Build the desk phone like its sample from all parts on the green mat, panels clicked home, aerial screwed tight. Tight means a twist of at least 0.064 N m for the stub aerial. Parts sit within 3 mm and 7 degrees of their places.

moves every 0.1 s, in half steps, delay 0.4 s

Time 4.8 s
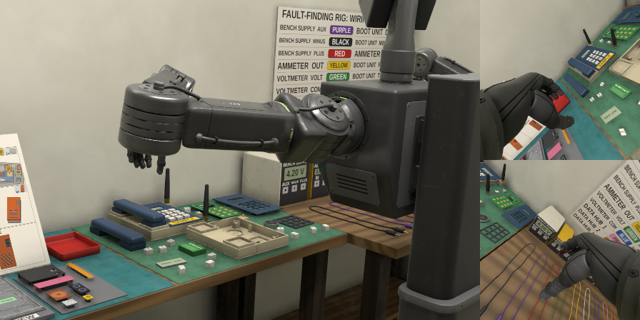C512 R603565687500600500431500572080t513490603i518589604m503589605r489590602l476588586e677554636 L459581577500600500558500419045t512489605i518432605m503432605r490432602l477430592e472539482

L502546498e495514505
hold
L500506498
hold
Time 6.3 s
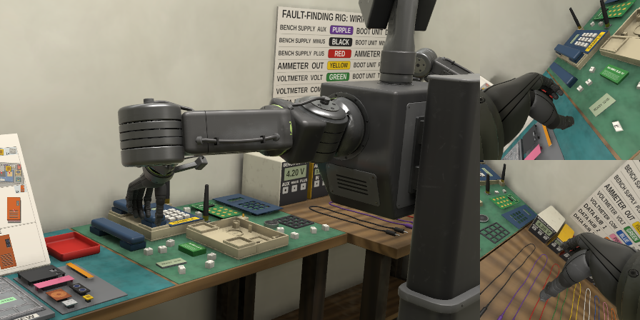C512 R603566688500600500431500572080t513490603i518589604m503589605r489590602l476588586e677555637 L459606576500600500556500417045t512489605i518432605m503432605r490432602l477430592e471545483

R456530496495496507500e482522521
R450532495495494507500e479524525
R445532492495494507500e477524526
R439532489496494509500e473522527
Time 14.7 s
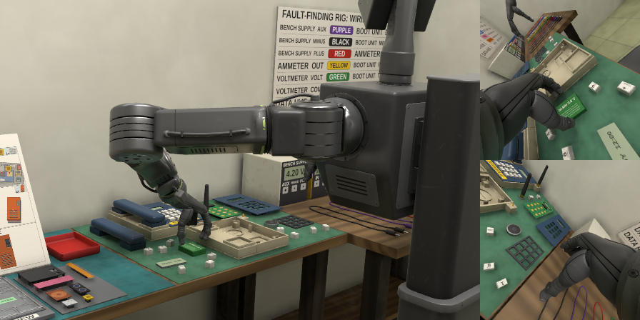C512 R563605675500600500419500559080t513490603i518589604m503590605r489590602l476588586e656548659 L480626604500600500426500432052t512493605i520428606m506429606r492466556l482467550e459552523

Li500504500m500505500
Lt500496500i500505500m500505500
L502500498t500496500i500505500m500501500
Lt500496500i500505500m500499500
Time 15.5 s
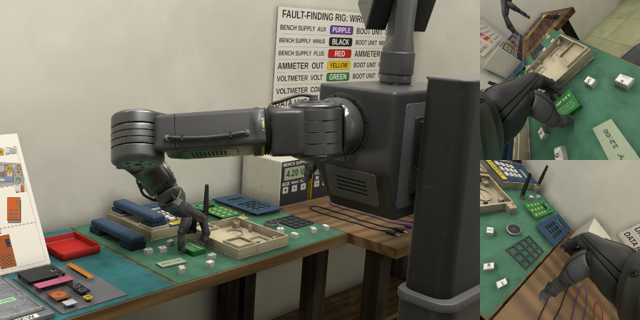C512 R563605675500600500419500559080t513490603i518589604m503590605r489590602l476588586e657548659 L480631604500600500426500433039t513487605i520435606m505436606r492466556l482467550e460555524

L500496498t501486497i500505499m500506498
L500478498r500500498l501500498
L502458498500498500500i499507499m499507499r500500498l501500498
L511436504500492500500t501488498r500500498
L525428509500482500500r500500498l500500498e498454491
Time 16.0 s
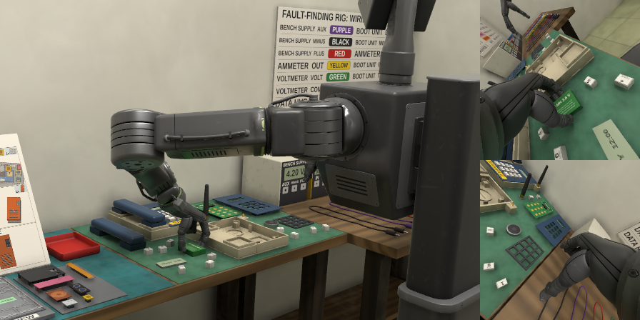C512 R563605675500600500419500559080t513490603i518589604m503590605r489590602l476588586e657548659 L480631604500600499426500433037t513486605i520437605m506437605r492466555l482467549e459555524

L540442516500460502500
L553462522500440502500m500506498r500500498l500500498
L563484524500426500500e502452525
L567492525500422498500t500487498r500500498l500499498e501486527
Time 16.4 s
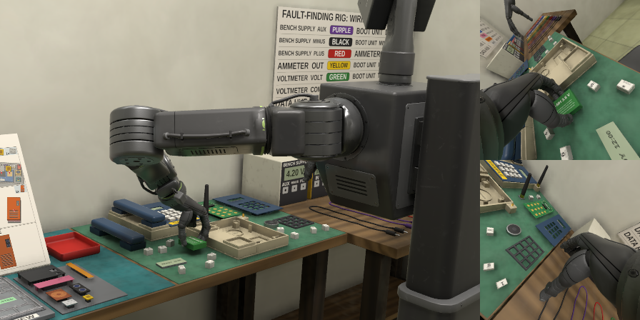C512 R563605675500600500419500559080t513490603i518589604m503590605r489590602l476588586e657548659 L480626604500600500427500432036t513485604i520437605m505437605r492466552l483467547e459552523

Re498500502 L569496525502420498500e501522527
L568496529504418499500
L566496530504416501500r500499499l500499499
L565494532506414501500
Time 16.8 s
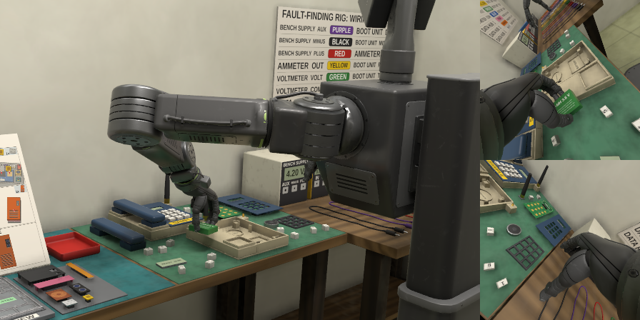C512 R563605674500600500419500559080t513490603i518589604m503590605r489590602l476588586e656547659 L487619608498600498449498414036t513485604i520437605m505437605r492466550l482467545e459543524

L563494532504414501500e519552593
L566496530504414501500e529530617
L566498530502416500500r500499499e543502640
L568504529502418500500e561460662
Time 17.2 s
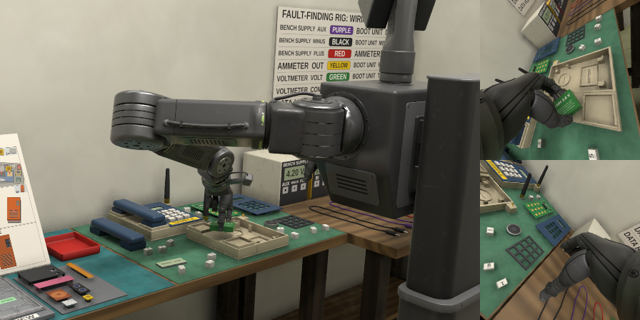C512 R563605675500600500419500559080t513490603i518589604m503590605r489590602l476588586e656547659 L499619612500600498491498400036t512485604i520437605m505437605r492466548l482466543e459548530

L558518525500432502500e571436656
L545532519499448504500e573440634
L526544511499468504500e562460593
L512546502e544476559
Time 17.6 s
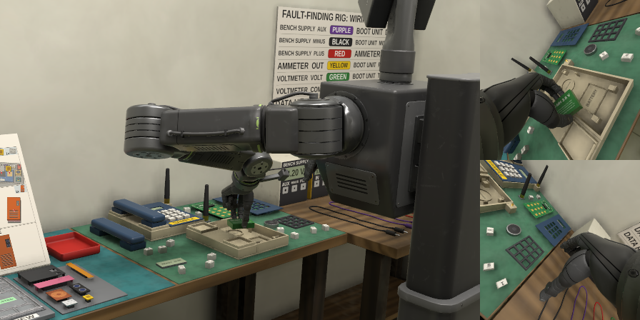C512 R563605675500600500419500559080t513490603i518589604m503590605r489590602l476588586e656547659 L509618618501600499539499408036t512485604i520437605m505437605r492465547l482465543e463554547

L502534498e525488531
Le512492514
hold
hold
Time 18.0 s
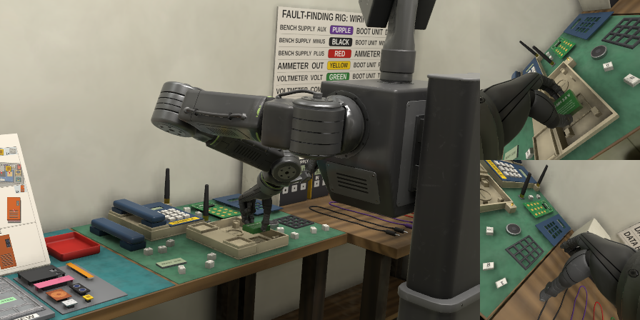C512 R563605675500600500419500559080t513490603i518589604m503590605r489590602l476588586e656547659 L518623622500600500566500425036t512485604i520437605m505437605r492465547l482465543e474546569

hold
hold
hold
L500502498
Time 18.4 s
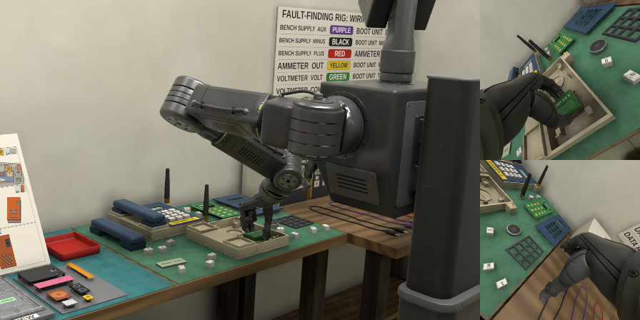C512 R563605675500600500419500559080t513490603i518589604m503590605r489590602l476588586e656547659 L518627622500600500568500427036t512485604i520437605m505437605r492465547l482465543e477544573

L502506498502500498500
L502510500
L502512500
L500510498502500498500
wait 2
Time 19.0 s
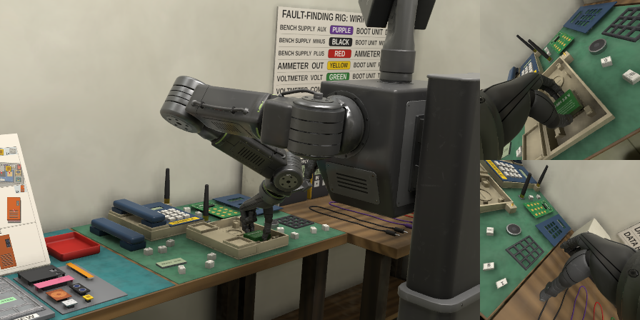C512 R563605675500600500419500559080t513490603i518589604m503590605r489590602l476588586e656547659 L518627622500600500568500427036t512485604i520437605m505437605r492465547l482465543e477544574

hold
Lt502490499i500505500m500506499
Lt501496500i500502500m500502500
Lt500501500i500500499m500499500
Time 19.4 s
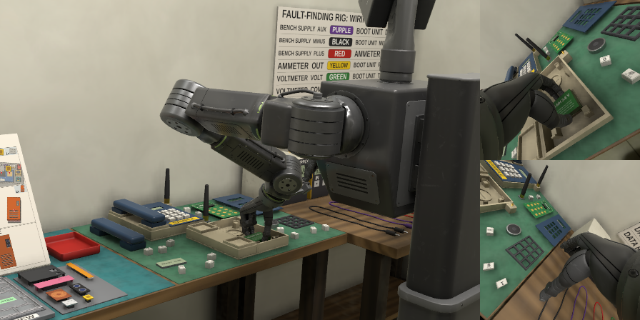C512 R563605675500600500419500559080t513490603i518589604m503590605r489590602l476588586e656547659 L518629622501600501568500427036t512485604i520437605m505437605r492465547l482465543e477546573

Lt500501500i500499500
Lt500502500i500499500m500498500
L500500498t500503500i500498500m500498500
Lt500505500i500495500m500495500r500500501l500500501
Lt500506500i500494500m500494500r500500503l500500502
Lt501504500r500501503l500501503
Lr500501505l501502505
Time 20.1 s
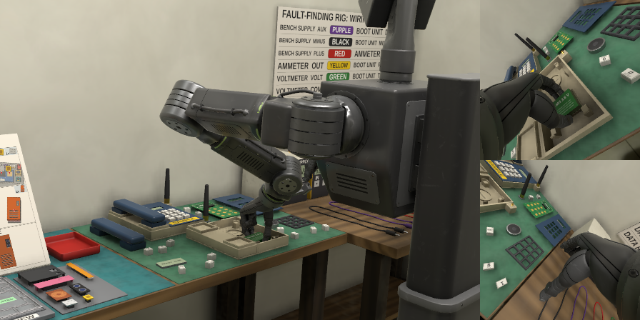C512 R563605675500600500419500559080t513490603i518589604m503590605r489590602l476588586e656547659 L518629622501600501568500427040t512487604i520435605m505434605r492465547l482465543e477546573

L500496498l500501503
L500476500l500500502
L502454509r500500502l500500501
L514446545l501501502e521468520
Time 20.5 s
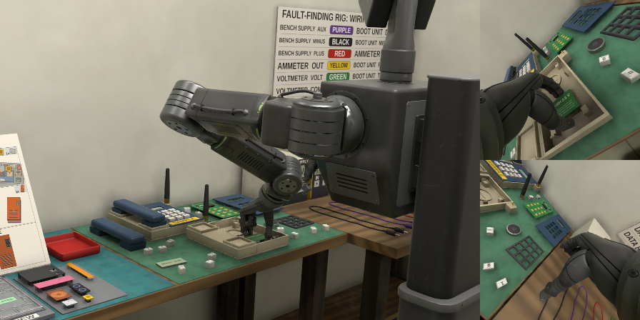C512 R563605675500600500419500559080t513490603i518589604m503590605r489590602l476588586e656547659 L518629622501600501568500427051t512493605i520429605m505429605r492465550l482466545e477546573

L527456586500498500500r500500502l500500501e548468548
L540474625l500500501e574480571
L546486645500498500500e582516574
L546494645e574554561
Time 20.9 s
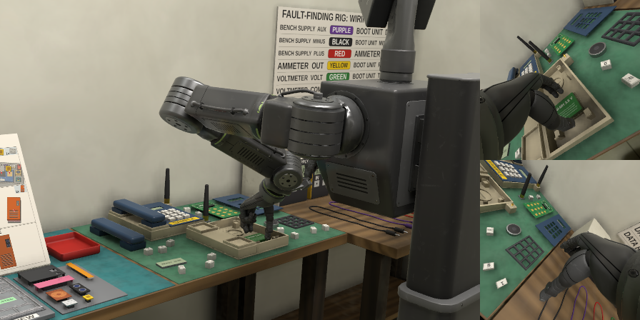C512 R563605675500600500419500559080t513490603i518589604m503590605r489590602l476588586e656547659 L519625623501600501568500427052t513493604i520429605m505428605r492466554l482467548e477545573

L541502630e565584547
L528520591502500500500e551596530
L516536554e534588512
L506536521e520562504
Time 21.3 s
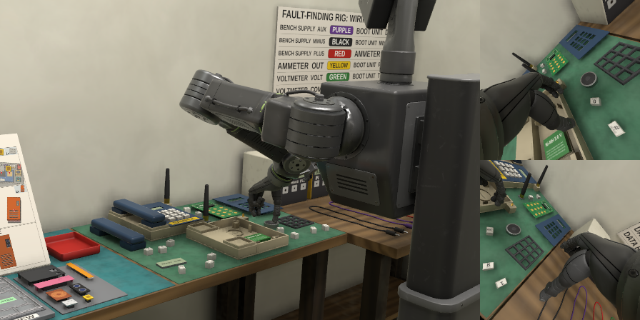C512 R563605675500600500419500559080t513490603i518589604m503590605r489590602l476588586e656547659 L525621644500600500569500428052t513493604i520429605m505428605r492466555l482467550e486541582

Le508536499
hold
hold
hold
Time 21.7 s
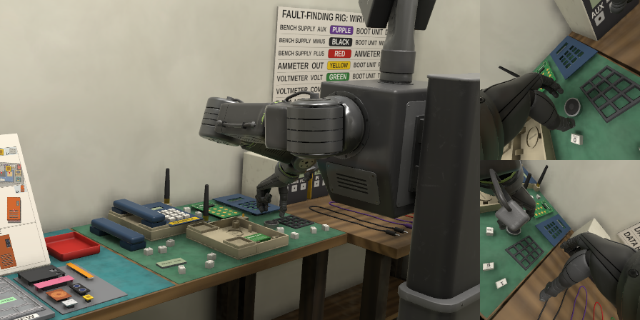C512 R563605675500600500419500559080t513490603i518589604m503590605r489590602l476588586e656547659 L529624659501600499569499428052t513493604i520429605m505428605r492466555l482467550e496555589

R500498498
hold
hold
L500500498
L500506498500498500500
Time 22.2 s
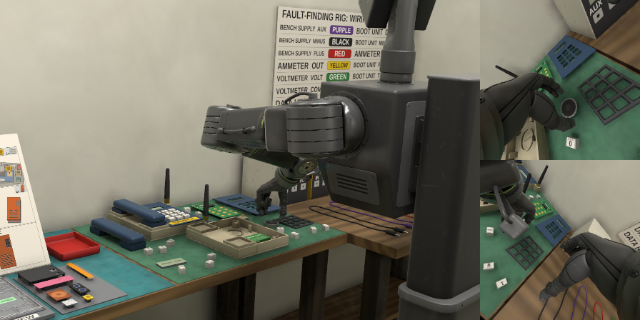C512 R563605675500600500419500559080t513490603i518589604m503590605r489590602l476588586e656547659 L529626660500600500569500428052t513493604i520429605m505428605r492466555l482467550e496559588

L498510498
L498512498e504520499
L498512498e503524496
L498512498e501526494
L498512498500500502500e505528495
L500512498e505528495
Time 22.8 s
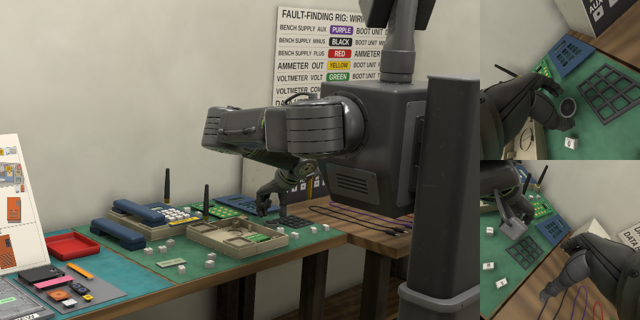C512 R563605675500600500419500559080t513490603i518589604m503590605r489590602l476588586e656547659 L529628660500600500570500428052t513493604i520429605m505428605r492466555l482467550e497559588

L500512498e505528495
L501512496500500500500e503526494
L500512498e503526492
L499512496e503524492
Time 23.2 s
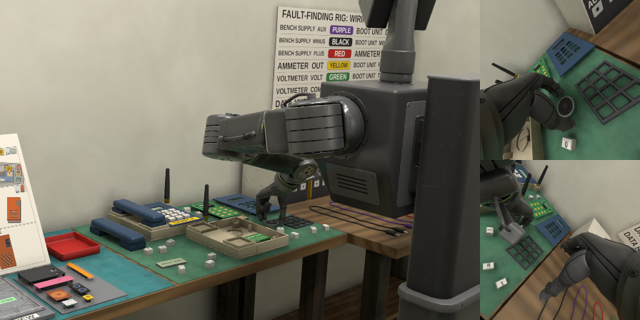C512 R563605675500600500419500559080t513490603i518589604m503590605r489590602l476588586e656547659 L529630660500600500570500428052t513493604i520429605m505428605r492466555l482467550e497563588

L498508498e503518494
L501498496e500496502
hold
hold
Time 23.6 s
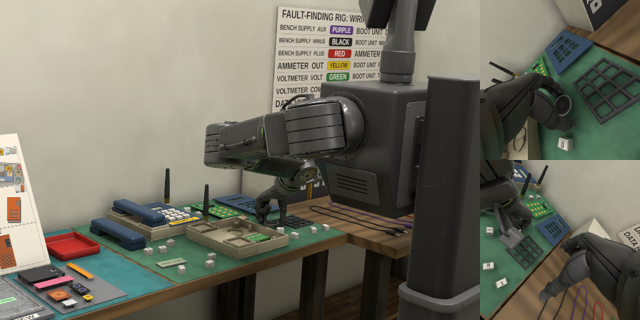C512 R563605675500600500419500559080t513490603i518589604m503590605r489590602l476588586e656547659 L529632660500600500570500428052t513493604i520429605m505429605r492466555l482467550e497568587

hold
hold
hold
L498496498
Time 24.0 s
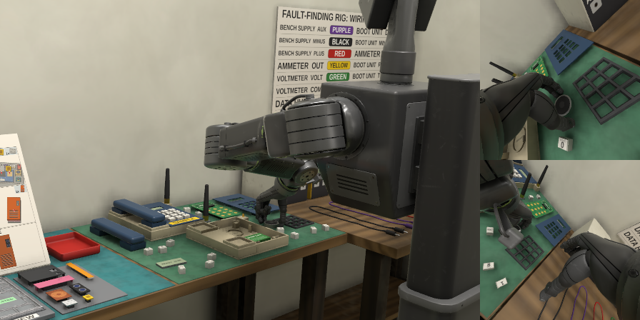C512 R563605675500600500419500559080t513490603i518589604m503590605r489590602l476588586e656547659 L529632660500600500570500428052t513493604i520428605m505428605r492466555l482467550e497568586

Lt500497500i500503500m500503500e501510496
L498494498t500495500i500505500m500505500
Li500505500m500505500
Lt500495500i500505500m500505500
Lt500496500i500505500m500505500
Lt500496500i500505500m500505500
